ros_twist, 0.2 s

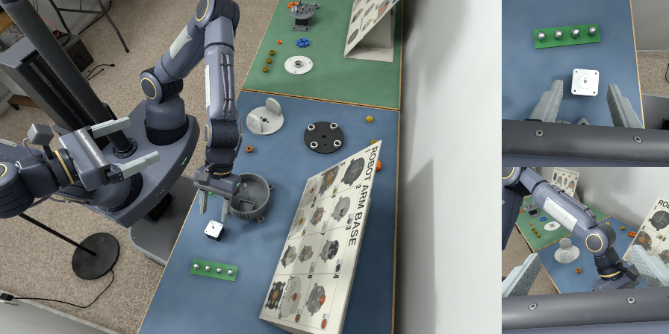R 332 -127 379, 37 88 -28, 92 -39 -1, 110. L 435 -114 98, 4 -57 -82, -100 -7 0, 53. Base. Camera 728 -330 813, -31 45 -84, 89 45 -9

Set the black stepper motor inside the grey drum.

right_twist: {linear: {x: 0.000, y: 0.000, z: 0.000}, angular: {x: 0.00, y: 0.00, z: 0.00}}
right_gripper: {position: 0.110}
left_twist: {linear: {x: 0.001, y: -0.022, z: -0.053}, angular: {x: -0.03, y: -0.01, z: -0.04}}
left_gripper: {position: 0.053}
cmd_vel: {linear: {x: 0.000, y: 0.000}, angular: {z: 0.00}}
